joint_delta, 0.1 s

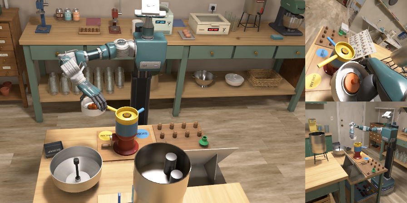R joints 72 73 -52 87 112 -85 -47, 509 -345 325, -1 3 -100, 46 89 2, 96, tips 16 -24 117, 21 113 121, 4 110 125, -12 106 122, -28 102 104. Torso joints 694. Base. Camera 1783 -324 1209, -81 18 -56, 17 98 8

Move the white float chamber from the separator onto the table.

R481511506429505481434500t497502500i499489504m501490502r501496501l500500500 B500500500
